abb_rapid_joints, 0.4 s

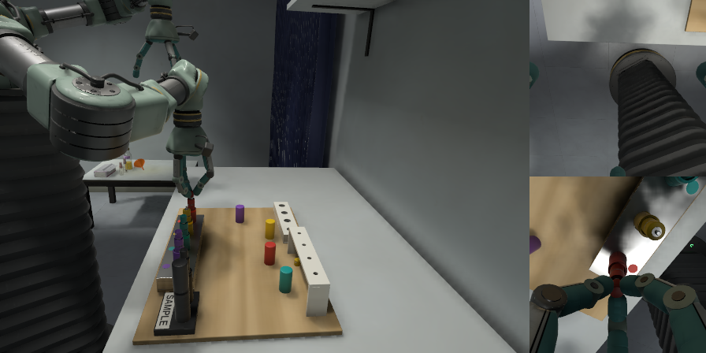R joints 33 65 -38 123 114 -124 -61, 366 -367 120, -1 -1 -100, -87 50 0, 7, tips 0 -13 146, 10 5 146, -9 5 146. L joints 106 10 -85 92 -114 119 -46, 452 -25 360, 0 0 -100, 0 -100 0, 142, tips 0 82 147, 71 -41 147, -71 -41 147. Torso joints 480. Base. Camera 76 -1011 400, 58 74 -33, 79 -61 4
T_ROB_R: MoveAbsJ [32.6,65.4,-38.0,123.1,113.8,-123.7,-61.1], vmax, fine, tool0;
T_ROB_R: g_MoveTo 7.0;
T_ROB_R: Set_thumb [0.0,-12.9,146.2];
T_ROB_R: Set_index [10.2,4.9,146.2];
T_ROB_R: Set_middle [-9.1,4.9,146.1];
T_ROB_L: MoveAbsJ [106.0,9.5,-85.3,92.0,-114.3,119.1,-46.2], vmax, fine, tool0;
T_ROB_L: g_MoveTo 142.1;
T_ROB_L: Set_thumb [0.0,82.0,146.6];
T_ROB_L: Set_index [71.1,-41.1,146.5];
T_ROB_L: Set_middle [-71.1,-41.1,146.5];
Set_torso [480.1];
Set_base [0.0,0.0,0.0];

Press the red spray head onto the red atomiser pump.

T_ROB_R: MoveAbsJ [31.9,65.2,-37.9,123.0,112.9,-123.3,-61.5], vmax, fine, tool0;
T_ROB_R: g_MoveTo 11.2;
T_ROB_R: Set_thumb [0.0,9.1,132.2];
T_ROB_R: Set_index [-14.8,-10.1,126.2];
T_ROB_R: Set_middle [15.9,-11.1,125.1];
T_ROB_L: MoveAbsJ [106.0,9.6,-85.3,92.1,-114.3,119.1,-46.2], vmax, fine, tool0;
Set_base [0.0,-0.1,0.0];
